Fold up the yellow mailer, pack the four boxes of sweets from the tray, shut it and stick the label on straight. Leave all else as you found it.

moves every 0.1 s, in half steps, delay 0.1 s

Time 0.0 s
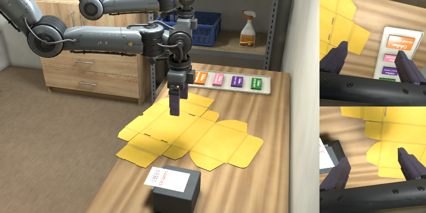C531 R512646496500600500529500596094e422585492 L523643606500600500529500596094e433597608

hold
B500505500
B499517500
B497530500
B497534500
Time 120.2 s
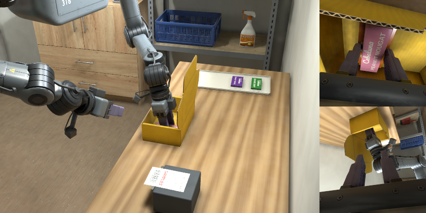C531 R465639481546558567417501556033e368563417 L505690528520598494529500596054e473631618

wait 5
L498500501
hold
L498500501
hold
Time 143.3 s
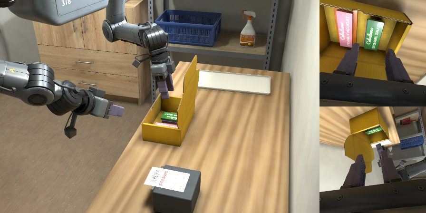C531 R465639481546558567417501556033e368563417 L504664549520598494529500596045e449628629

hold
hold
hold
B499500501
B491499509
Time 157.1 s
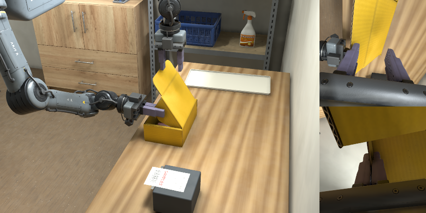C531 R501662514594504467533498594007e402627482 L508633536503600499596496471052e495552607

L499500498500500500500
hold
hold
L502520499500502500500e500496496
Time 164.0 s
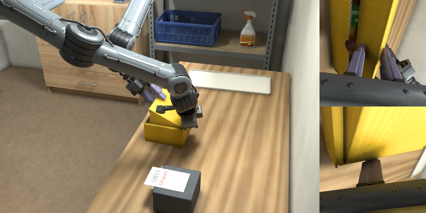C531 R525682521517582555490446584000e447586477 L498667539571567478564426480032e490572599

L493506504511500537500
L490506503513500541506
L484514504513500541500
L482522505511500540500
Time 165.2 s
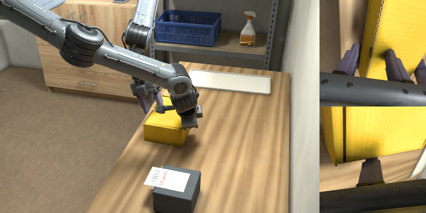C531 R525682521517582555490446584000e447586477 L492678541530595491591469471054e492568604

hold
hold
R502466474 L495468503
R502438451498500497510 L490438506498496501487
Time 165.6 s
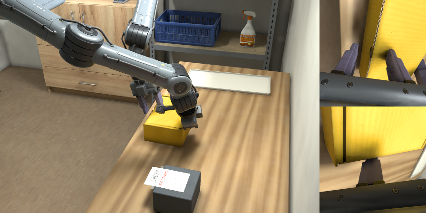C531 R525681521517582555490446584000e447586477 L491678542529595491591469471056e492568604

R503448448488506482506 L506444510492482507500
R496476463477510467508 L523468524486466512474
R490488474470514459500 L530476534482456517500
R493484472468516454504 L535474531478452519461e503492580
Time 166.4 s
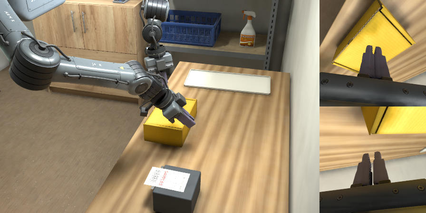C531 R523668504566574516488489599010e427585445 L502661552517597480595489530003e495561630

R491478468468516454500 L537482530479454516500
R489482472470514457500e501514511 L536488528481456515500
R491480471470514457500e519514526 L535490526481458515500
R492478473470514457500e525526541 L535492526481458515500
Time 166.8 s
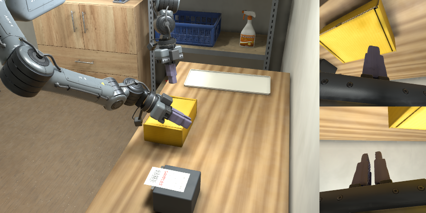C531 R520663497587549493500514599013e422589444 L510658558513595471579508561000e491562645

R490478474470514457506e517548555 L534496529482458517500
R487476473468514454500e504570569 L537498530480456518500
R483474470466514455500e485582572 L539500529479454516500
R481474474467516461500e467582564 L535500526481460515500
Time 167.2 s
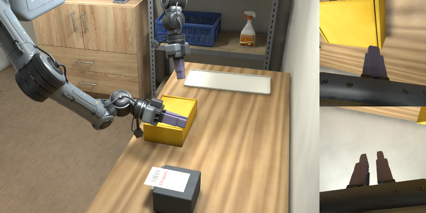C531 R518659491595521477516532594019e425598454 L517657564512592462556525579000e487564655

R478476478471516468500e442584555 L529500523484466513500
R477476476471516473500e420586554 L524500519487470510500
R469476469468520475500e409580559 L515500510492482507500
R458476462464524476500e414570564
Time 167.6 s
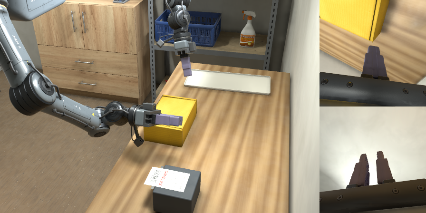C531 R512653485592489463538547580019e413616465 L525657569515588455528540587000e483566662

R448474456460528481500e421558567
R440470449457534485500e426546569
R428472444453536494500e429532549
R423476440453532506500e430516509
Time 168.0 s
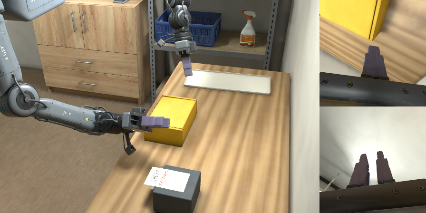C531 R502647476581467451558559556019e395628479 L525657569515588454527541587000e483566662

R428482440459520521500e415500462
R442494445469506538500e393482427
R456506458478494551500e387464412
R466510468485486556500e406446401
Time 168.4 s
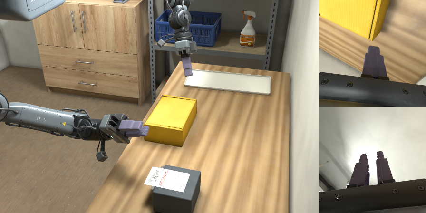C531 R485644462581468451548584525019e376629473 L525657569515588454527541587000e483566662

R472512474490484556500
R472514474493484557500
R469516474493484557500
R467518473493484557500
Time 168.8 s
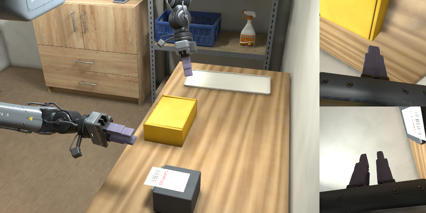C531 R478647456593504463505598522019e358614451 L525657569515588454527541587000e483566662

R467516473494484556500
R467516473495486557500
R471512477495490544500
R486504487496494521500
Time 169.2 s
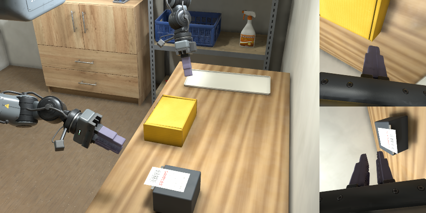C531 R471650450587541472462591515019e354591432 L525657569515588454527541587000e483566662

hold
hold
hold
R515532506499500489500
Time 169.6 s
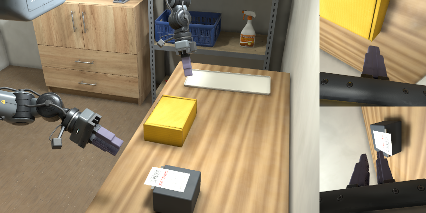C531 R470651450585545473457589513019e354585429 L525657569515588455527541587000e483566662

R529564511495500478500
R535574517493500474500
R535572513492500473500
R533566507491500475500e533578564
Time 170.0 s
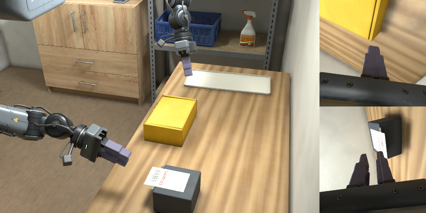C531 R476664452591531471471595510019e356601438 L525657570515588455527540587000e483566662

R532558508494500481500
R537540500496500489500
R540524494
R537510489499500498500
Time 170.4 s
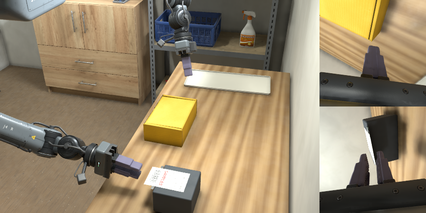C531 R483674453594518471483598505019e364615450 L525657570515588455527540587000e483566662

R529502491
R526500493
R523500492
R515500494
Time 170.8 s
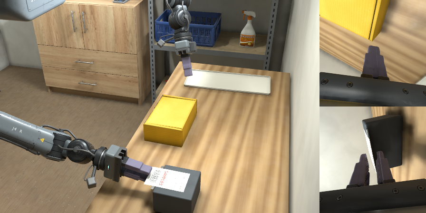C531 R491675450594517471484599505019e369617452 L525657569515588455527541587000e483566662

R503500498
hold
R498500501500500500481
R500500500
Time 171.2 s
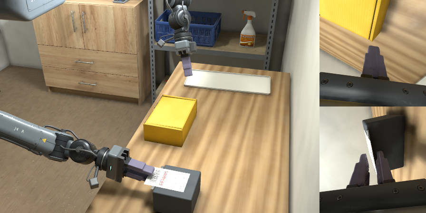C531 R492675450594517471484599505019e370617453 L525657569515588455527541587000e483566662

hold
hold
hold
hold
hold
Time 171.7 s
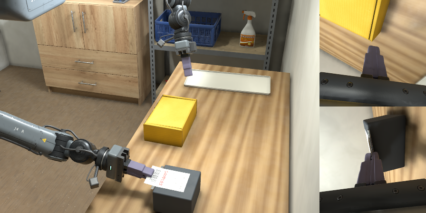C531 R492674450594516471485599505000e370617453 L525657569515588455527541587000e483566662

hold
R486488503
R471470509
R459462513
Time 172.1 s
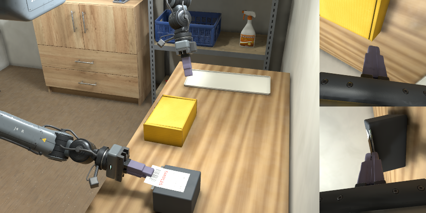C531 R492673450594516471485599505000e369617452 L525656569515588455527541587000e483566662

R465460510
R472456507
R475460516502500503500
R490480556510494515500
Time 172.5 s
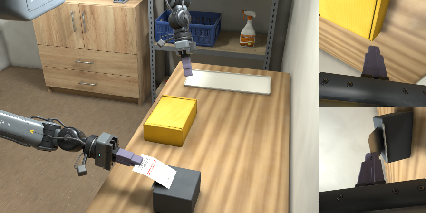C531 R483664452594517471483598505000e362611446 L525657569515588455527541587000e483566662

R509500598516488525500
R521508616518486529500e524510505
R522510618519490526500e530522517 L501500502
R518506616515498519500e532544546
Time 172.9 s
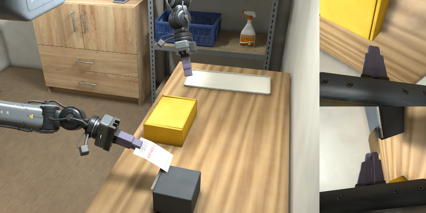C531 R484663470591535480467594513000e362610445 L525657569515588455527541587000e483566662

R518504616510506510500e533562576
R520500615505514502500
R522498609500518496500
R520496610494516490500
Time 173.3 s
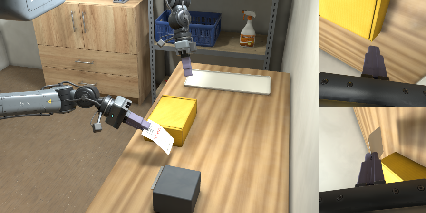C531 R489664496587544480460589523000e370623461 L525657569515588455527541587000e483566662

R519496608489512481500
R520494610483506473500
R520490610478500469500
R521488612473496464500
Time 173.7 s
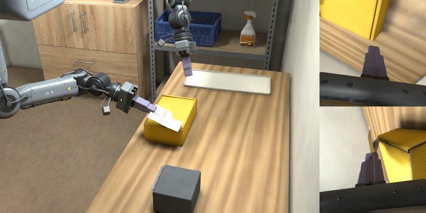C531 R493663520590530469474595518000e379633490 L525657569515588455527540587000e483566662

R519490604473494464500e533498605
R509494566486494478500e515496567
R501500522e501498522
Re498500501
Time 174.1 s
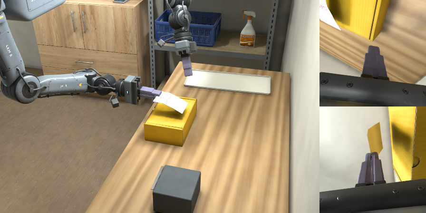C531 R497660540595505469496600502000e386633510 L525657570515588455527540587000e483566662

hold
R500500500500500500500
hold
R502512499
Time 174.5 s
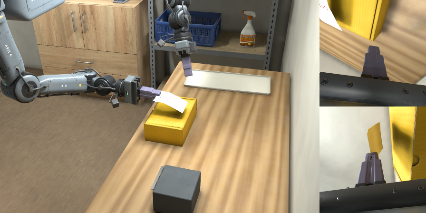C531 R497660541595503470497600501000e386633510 L525657569515588455527541587000e483566662

R504532500
R507540501
R504534500500498500500
R503524501500498504500 L496508477
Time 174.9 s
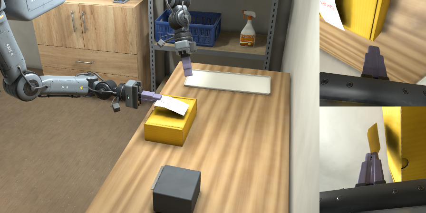C531 R498666541595503470497600501000e387633513 L525657569515588455527541587000e483566662

R500518500503500510500 L490522432
R497514499503500514500 L487532402501502502500e534524417
R496512497504500516500 L486534393502502503500
R499510498503500514500 L487534398
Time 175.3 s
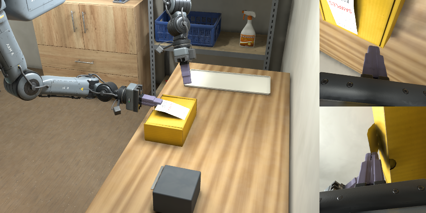C531 R498670541595510470491600503000e387633513 L523661557514588455528540587000e487570652

R498508501505500513500 L487536402499500503500
R498506501504500511500 L488536420
R498504501 L491538448e503520443
L495536475e499514466
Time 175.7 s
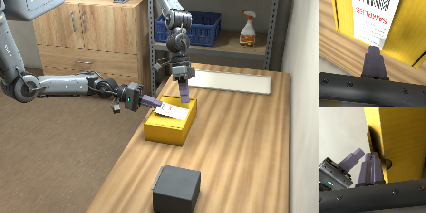C531 R498672541593520471481598506000e385633512 L520669536511589455527541587000e490577633

L499528494
L500518500500502500500
L500510500
hold
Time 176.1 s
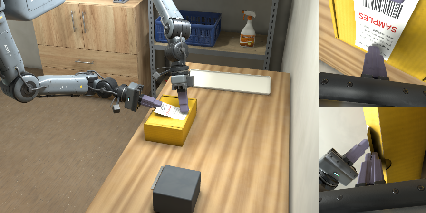C531 R498672541593521471480598506000e385633512 L519674533511588455528541587000e490580628

hold
R500496500500500500514
R500494500
R498494501
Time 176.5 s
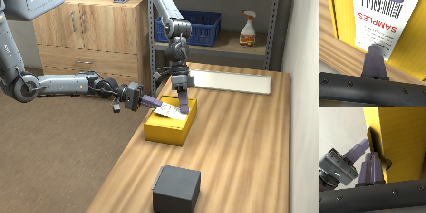C531 R498672541593521471480598506000e385633512 L519675532511588455528541587000e490580628

R498494501
hold
R496498500
R484498504
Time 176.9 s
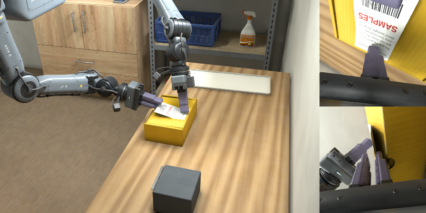C531 R498671541593521471480598506014e385633511 L519675532511588455528541587000e490580628

R473498508
R468498509
R467496507
R462494510
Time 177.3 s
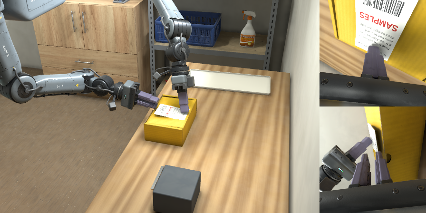C531 R493671543593521471480598506014e382633511 L519675532511588455528541587000e490580628

R460494511
R474496507
R492498502
hold
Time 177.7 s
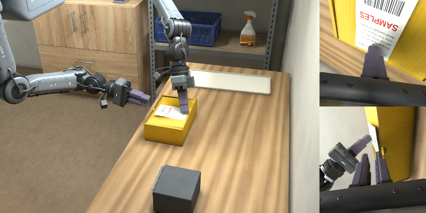C531 R486670545593521471480598506014e377634511 L519675532511588455528541587000e490580628

hold
R470488471e479504459 L498492501
R443478442e444502433 L493478504502498499500
R431476429e423494431 L464480509499496494500
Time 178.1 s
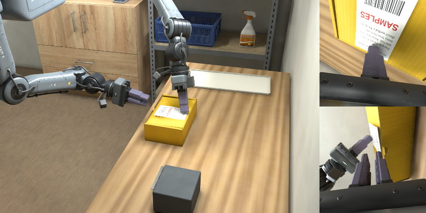C531 R486669544593520471481598506014e375634508 L519674533511588455528541587000e490579628

R433472432e427488431 L437492519496494489500
R433472437500500500500e435484429 L452508517497496490500
R440476437e430478445 L484516504
R467484457e449484474 L501518497
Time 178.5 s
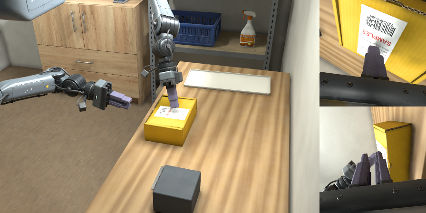C531 R468662528593521471480598506014e359632492 L510672536518587454527540587000e489580636

R489494488 L500518500
L502512503
L502504503
L502492503
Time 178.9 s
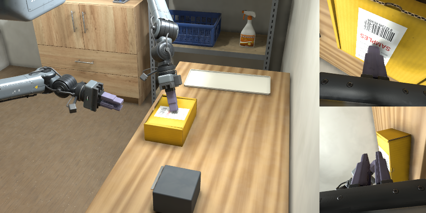C531 R464660523593521471480598506014e352630489 L510675535518587453528541587000e488582635

L496478505
L466480512499496494500
L440492520496494489500
L451508516498496492500e489510525
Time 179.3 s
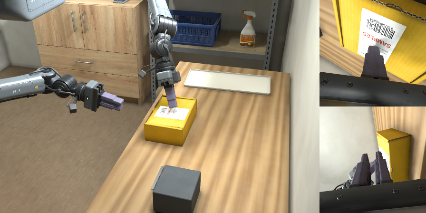C531 R464660523593521471480598506014e352630489 L507671536520586454527541587000e488581638

L484516504e497506502
L503518496499500498500e498508497
L500518500
L498512501
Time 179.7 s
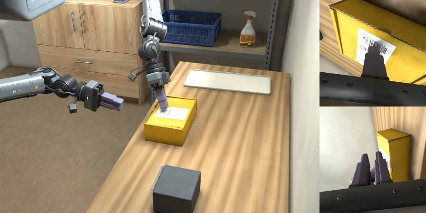C531 R464660523593521471480598506014e353630489 L501674538525585453527541587000e486583641

L498508501
hold
hold
R500500500500500500533 L496480509
